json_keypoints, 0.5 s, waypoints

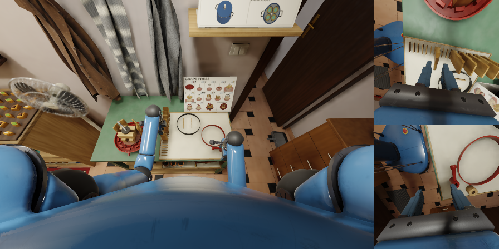R 321 -219 176, 0 0 -100, 100 -3 0, 67. L 470 175 181, 0 1 -100, 100 1 0, 27. Base. Head 0 61. Camera 96 -1 936, 49 0 -87, 0 -100 0
{"right": {"points": [320.9, -219.4, 295.8, 277.7, -217.8, 175.7, 364.3, -219.9, 175.8]}, "left": {"points": [469.6, 174.6, 300.6, 493.5, 175.5, 180.7, 446.7, 174.9, 180.5]}, "base": [0.0, 0.0, 0.000], "head": [0.001, 1.060]}

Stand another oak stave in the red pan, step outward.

{"right": {"points": [320.9, -219.1, 295.8, 277.7, -217.5, 175.8, 364.3, -219.6, 175.8]}, "left": {"points": [469.9, 171.0, 255.6, 493.6, 170.1, 135.6, 446.7, 169.5, 135.5]}, "base": [0.0, 0.1, 0.000]}
